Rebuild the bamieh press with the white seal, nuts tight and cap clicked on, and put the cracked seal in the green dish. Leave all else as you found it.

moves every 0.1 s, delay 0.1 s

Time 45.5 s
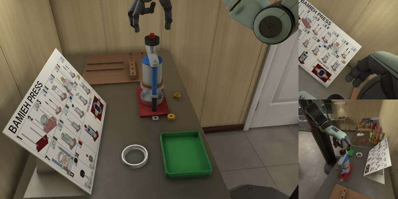C537 R503575454500600500401500489090t520502649i531610650m508610650r487548580e587558410

hold
R500501500t500501500i500499500m500498500
R500505500t500504500i500496500m500495500
R500509499t500508500i500492500m500492500
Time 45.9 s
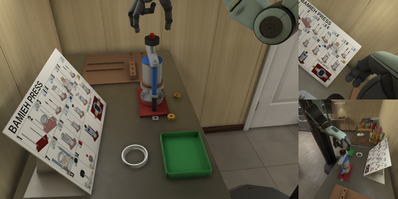C537 R503576455500600500401500489089t520502649i531609650m508609650r487548580e587558410

R500515499t500510500i500490500m500490500
R501519500t500511500i500489500m500489500
R500518500t500510500i500489500m500489500
R500516500t500510500i500489500m500489500
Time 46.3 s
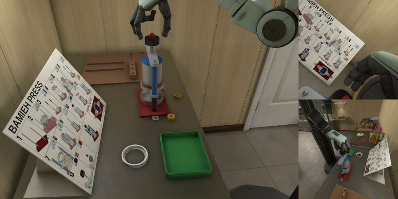C537 R503584454500600500401500489062t520515649i530596650m508596650r487548580e589560408

R500511500t500510500i500494500m500495500
R500506500t500509500i500495500m500495500
R500502500t500500499
Rt500508498i500493499m500493498r500500498
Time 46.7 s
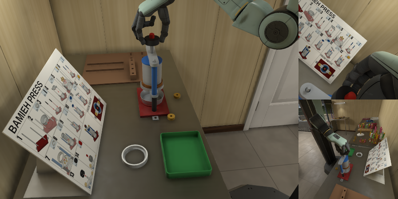C537 R503587454500600500401500489049t520522649i531589650m508589650r487548580e590560407

Rt501518497i499489498m500490497r500500496
Rt502524495i499488497m500489496
Rr500500496
Rt502525494i499485497m499486496r500500497
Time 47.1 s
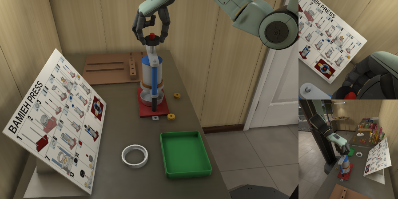C537 R503587454500600500401500489046t520522648i531587650m508587649r487549576e590560407

Rr500500497
Rr500501497
R500496500
R500492500i498487497m500488497r500501497
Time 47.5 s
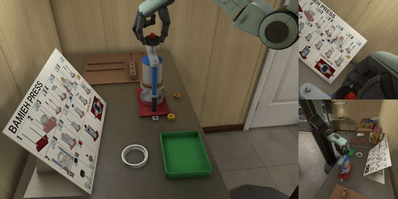C537 R503587454500600500401500489045t520522648i531586650m508586649r487549572e590560407

R500486500
R500482500t502526494r500501497
R500476500
R500471500
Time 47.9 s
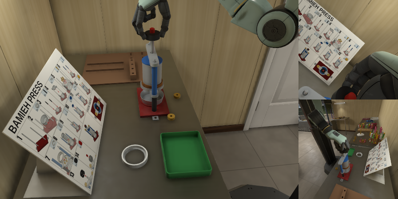C537 R503581454500600500401500489045t520522648i531587650m508586650r487550569e589559408

R500469500r500501499
R501470499
R501470500
R501472500
